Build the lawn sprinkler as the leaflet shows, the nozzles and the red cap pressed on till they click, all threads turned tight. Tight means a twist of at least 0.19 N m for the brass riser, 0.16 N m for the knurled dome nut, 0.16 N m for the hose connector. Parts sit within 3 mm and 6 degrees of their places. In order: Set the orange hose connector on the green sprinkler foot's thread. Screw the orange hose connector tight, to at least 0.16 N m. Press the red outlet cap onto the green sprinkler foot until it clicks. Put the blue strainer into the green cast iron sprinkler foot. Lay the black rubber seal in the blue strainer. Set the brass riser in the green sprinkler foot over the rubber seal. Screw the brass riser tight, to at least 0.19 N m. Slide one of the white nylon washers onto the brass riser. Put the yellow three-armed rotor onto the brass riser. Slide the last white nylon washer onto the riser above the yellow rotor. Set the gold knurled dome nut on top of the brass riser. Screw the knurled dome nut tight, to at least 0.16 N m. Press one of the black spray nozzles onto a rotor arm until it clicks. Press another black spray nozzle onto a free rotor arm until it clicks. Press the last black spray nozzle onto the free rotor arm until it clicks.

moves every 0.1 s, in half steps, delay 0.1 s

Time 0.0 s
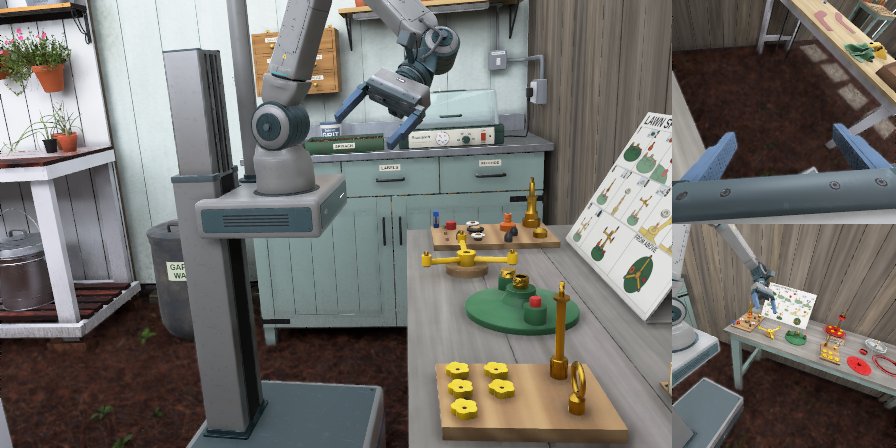C514 R511522497432557454428460557110e499434569

hold
B500500498
B498500491
B497500482
B495500471
R499500499 B493500462
R499500499 B491500453
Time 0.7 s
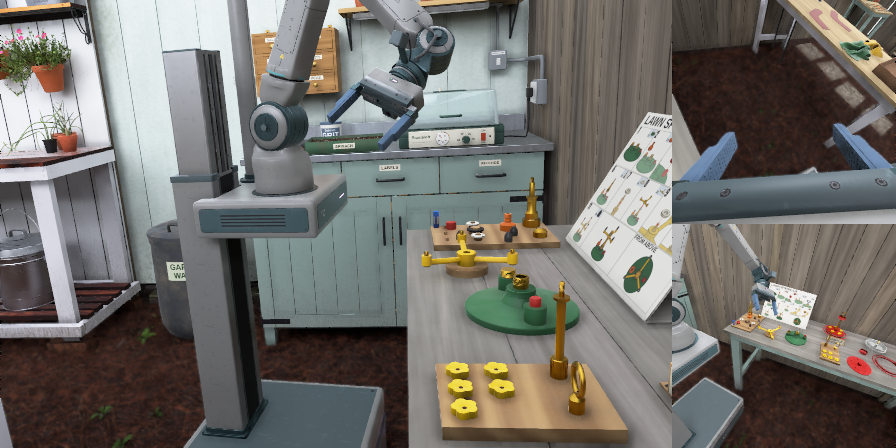C514 R505522494429557458432460561110e496434566

B490500446
B490501439
R500500500 B488501433
B487501427
R497500500 B486501422
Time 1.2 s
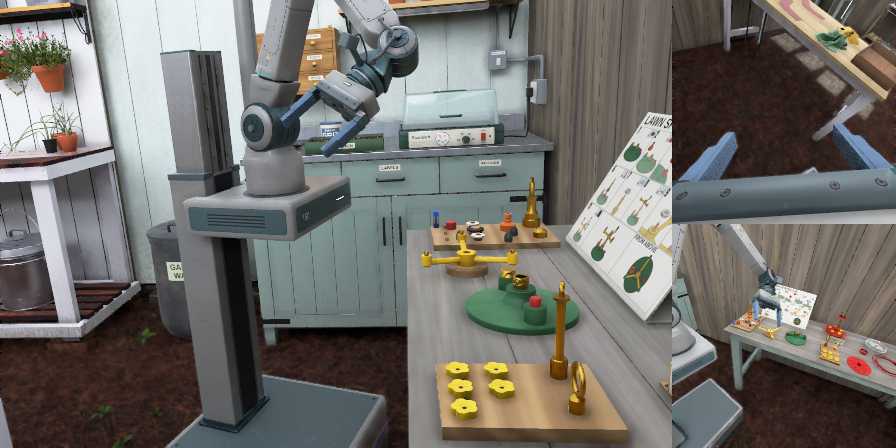C514 R479522487422557474446460574110e484433559

B485501417
B485501414
B484501413
B484502412
B484502411
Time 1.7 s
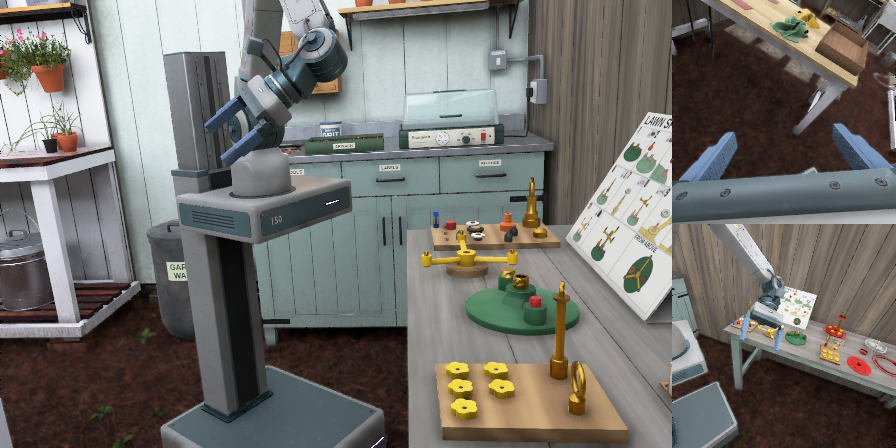C514 R441522486418557497469460586110e467433553

B484502412
B485502416
B485501419
B486501423
B487501428
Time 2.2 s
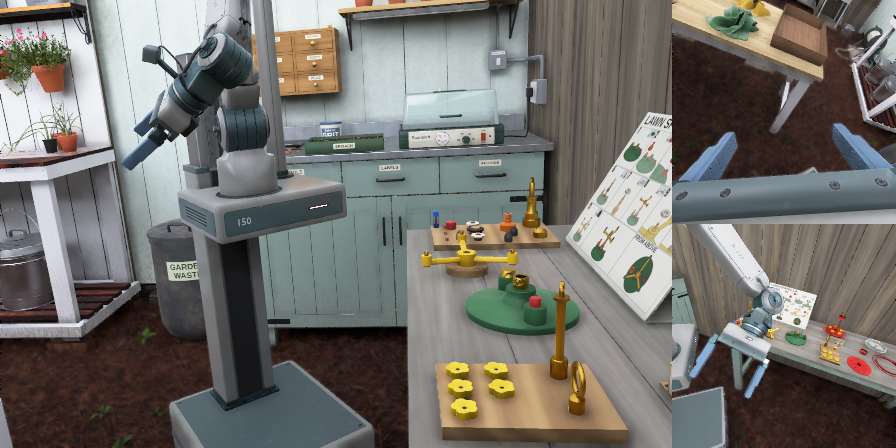C514 R403522497421557522497460592110e448433553

B488501433
B489501441
B491501448
B492501456
R502500498 B494501464
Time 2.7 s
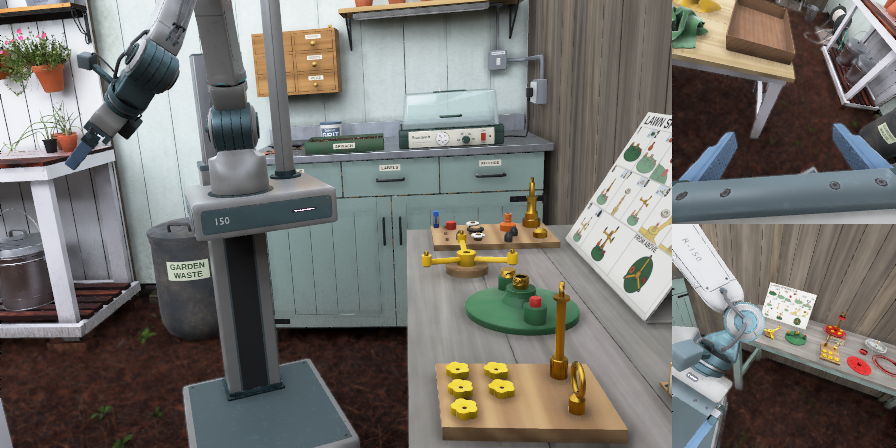C514 R379522512428557538516460590110e436433557

B495501473
R502500499 B497501483
R504500499 B499501492
hold
hold
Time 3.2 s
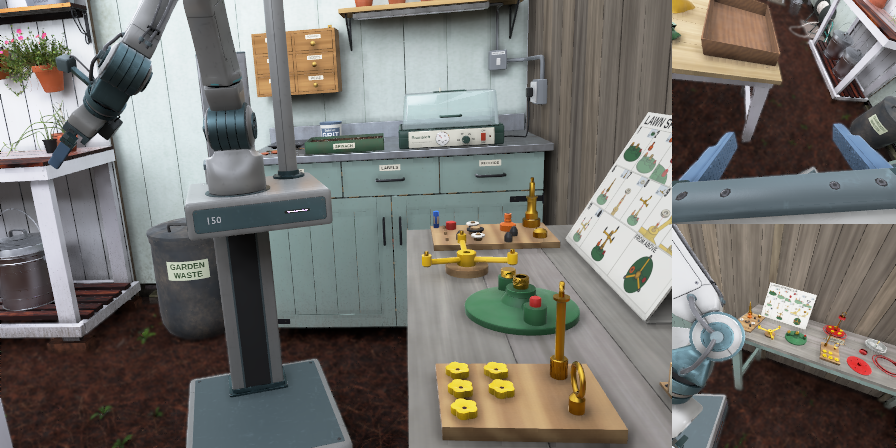C514 R373522517430557544523460589110e433433558

hold
hold
B502500499
B508500494
B519500486
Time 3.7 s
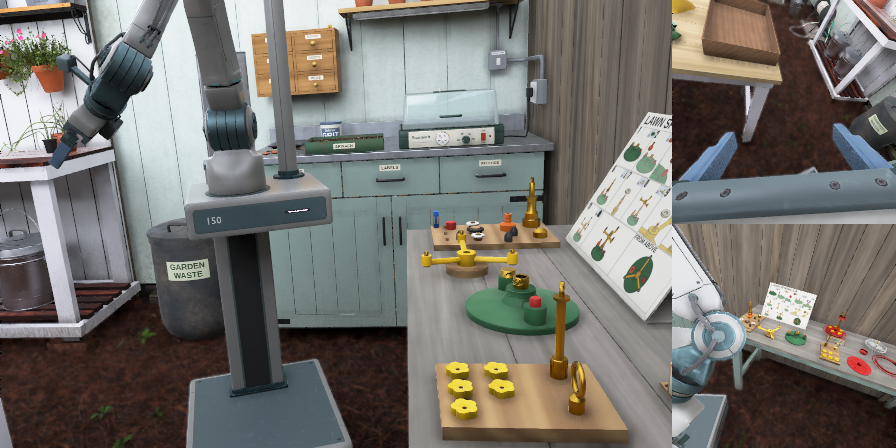C514 R373522517430557543523460589110e433433557

B532499475
B544498464
B553497456
B560497454
R498500501 B566496451
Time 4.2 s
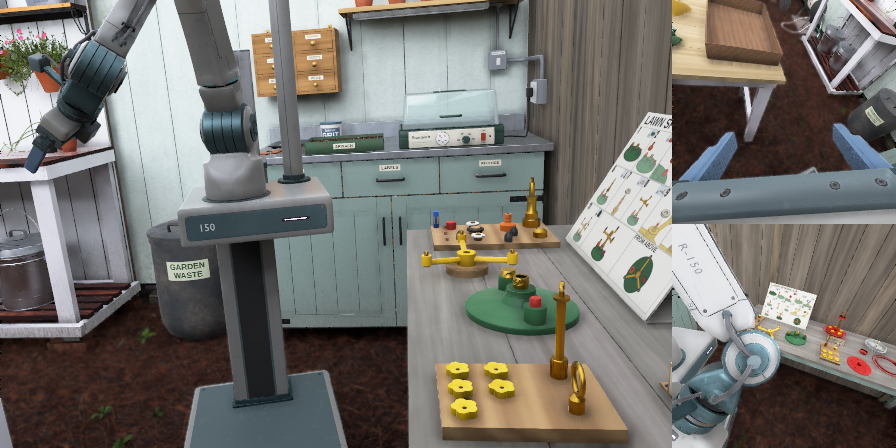C514 R367522501436557551532460586110e431433535

B569496449
B571496448
B569496451
B566496454
R500500500 B561496458
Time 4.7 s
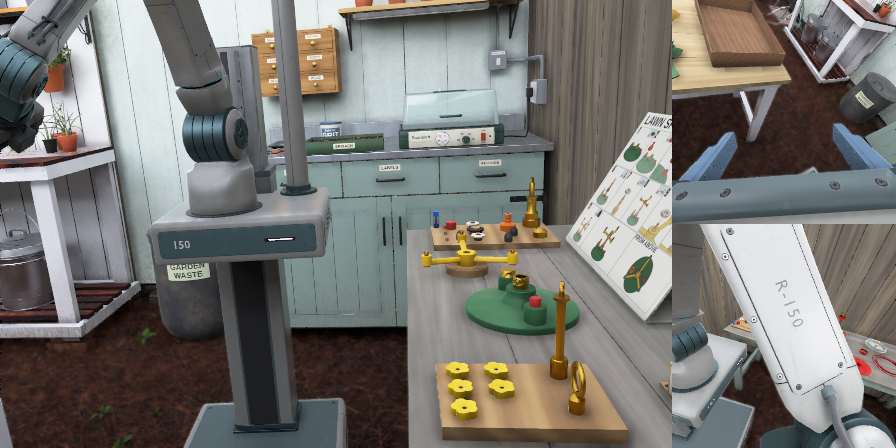C514 R354522480446557562547460579110e423433502

B554497464
B545498472
B534498479
R501500502 B522499487
hold
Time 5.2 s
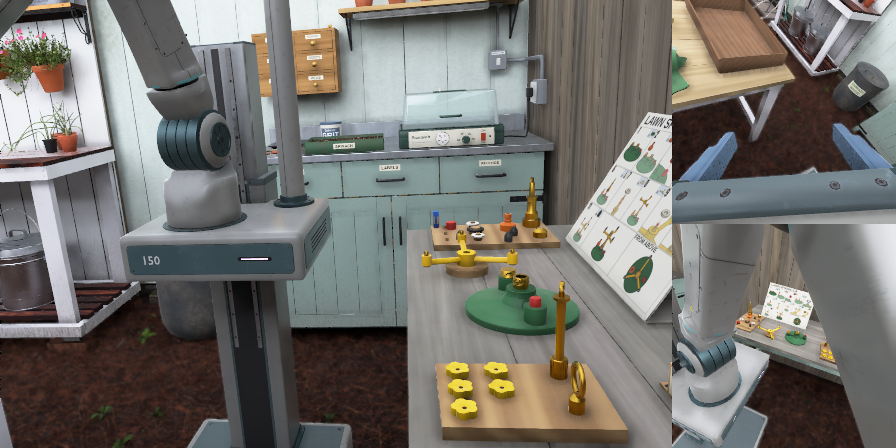C514 R344522467452557567555460573110e416433482

B502499504
B499499511
B500499519
R500500497 B500499529
B500499538
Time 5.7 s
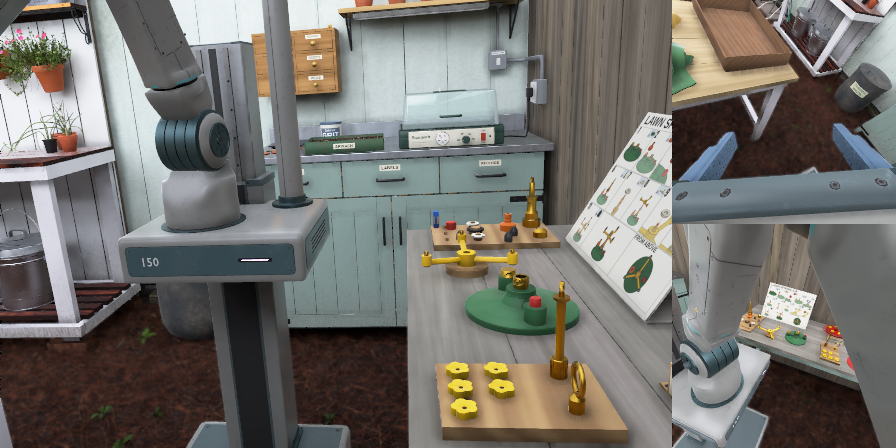C514 R347522463449557564551460576110e418434481

B500499547
R502500499 B500499554
B500499561
B500499567
B501499573
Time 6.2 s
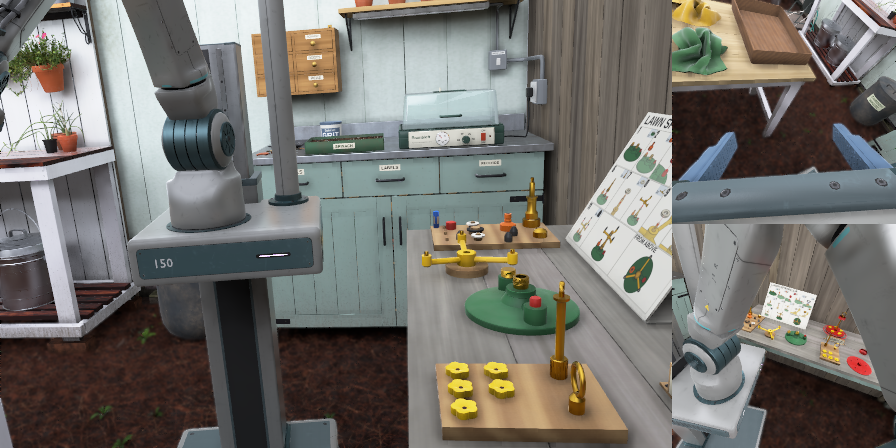C514 R362522447438557553535460585110e428434479

B501499578
B500499583
R502500499 B500499586
B500499588
B501499589
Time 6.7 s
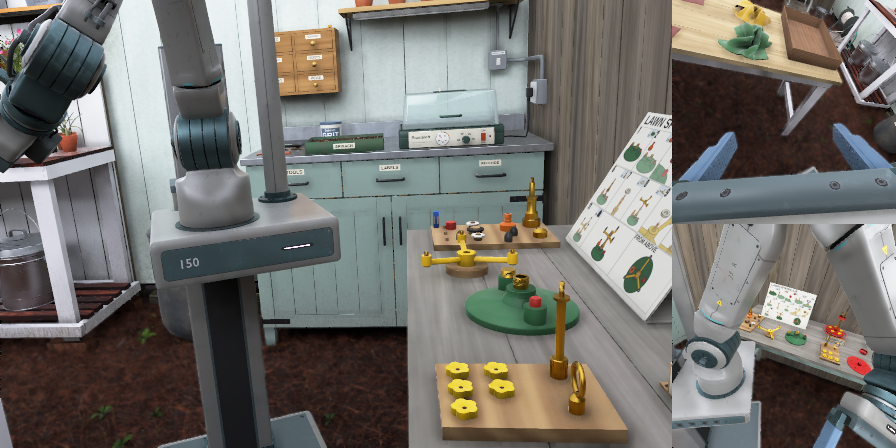C514 R389522430425557533510460591110e442434479

B501499590
B501499588
B501499587
B501498583
B501498580
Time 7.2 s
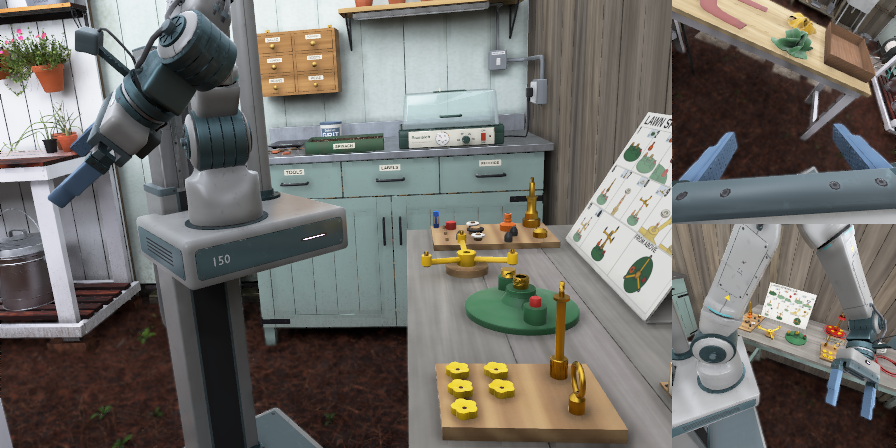C514 R421522421418557509482460590110e457434484

B500498575
R498498500 B501498570
B501498563
R498500499 B501498556
B501498550
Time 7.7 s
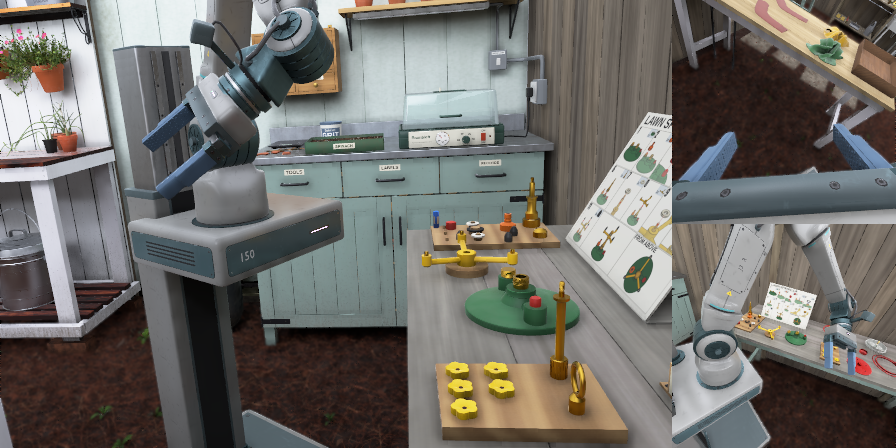C514 R447522421419557489461460583110e467434491

B501498541
B501498532
R498500499 B501498523
B501498513
B502498505
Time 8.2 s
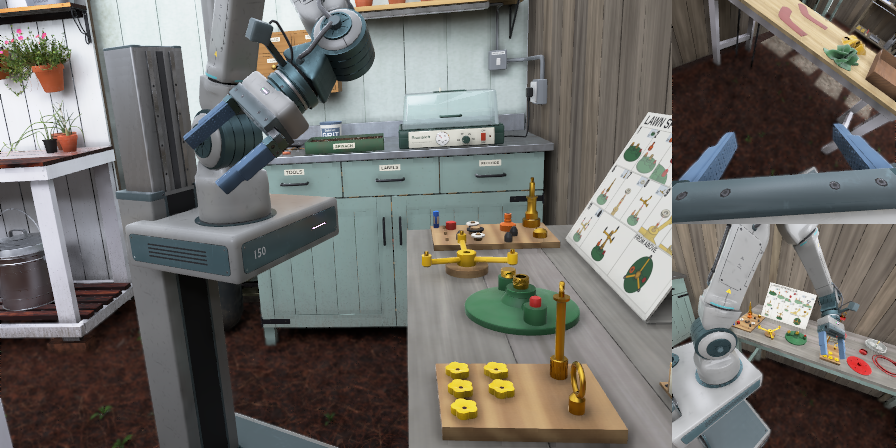C514 R458522423420557480452460578110e471434495

hold
hold
hold
hold
B500500500 E503501
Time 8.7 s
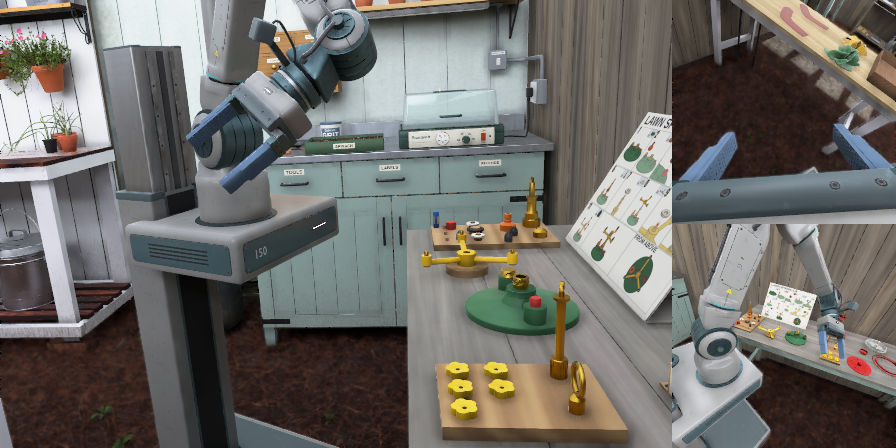C514 R459522423420557480452460578110e471433495

E521505
E552511
E586518
E611523
E617525
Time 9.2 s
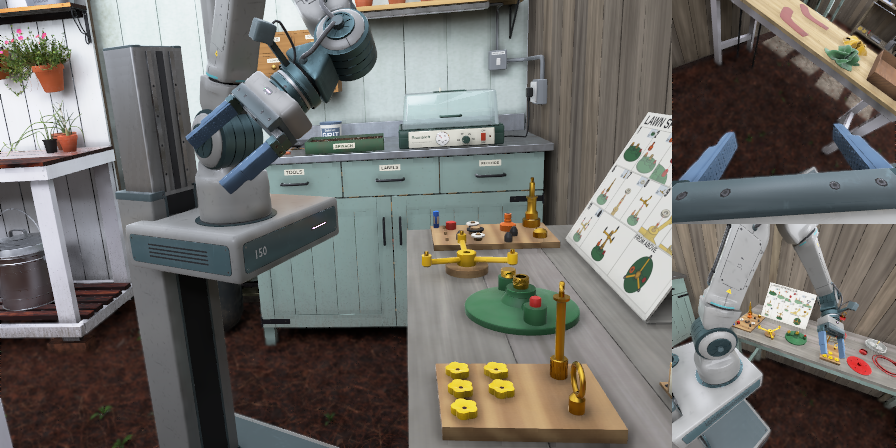C514 R459522423420557480452460578110e471434495

E602522
E570515
hold
hold
hold
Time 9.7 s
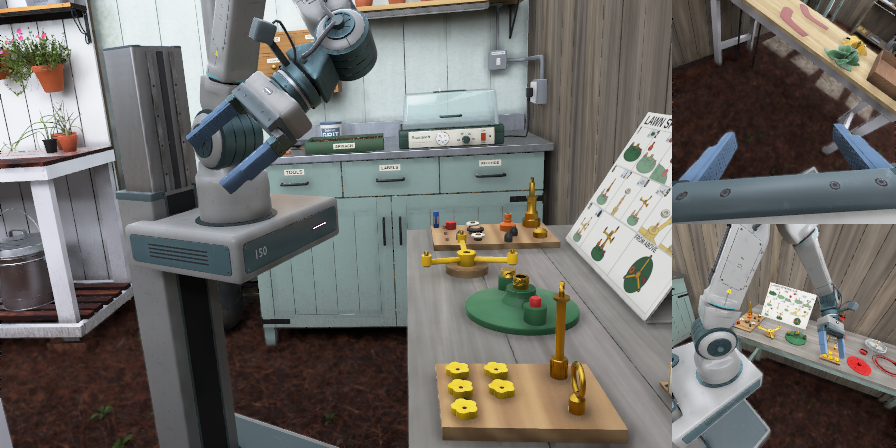C514 R459522423420557480452460578110e471434495

hold
hold
hold
R520500522500500496500
R544500546501502491494
R568504573500502485500
